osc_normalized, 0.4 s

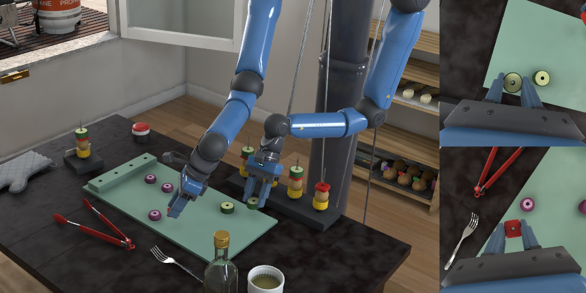R 653 -203 72, 26 -39 -88, -84 -55 0, 34. L 489 -36 64, 47 -4 -88, -9 -100 0, 37. Base. Camera 1734 533 993, -77 -42 -48, -49 87 2

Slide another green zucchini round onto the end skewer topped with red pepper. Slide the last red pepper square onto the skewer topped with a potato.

[-0.263, 0.137, 0.461, -0.007, 0.006, 0.253, 0.35, -0.065, 0.114, 0.433, 0.000, 0.000, 0.000, 0.29, 0.000, 0.000, 0.000]
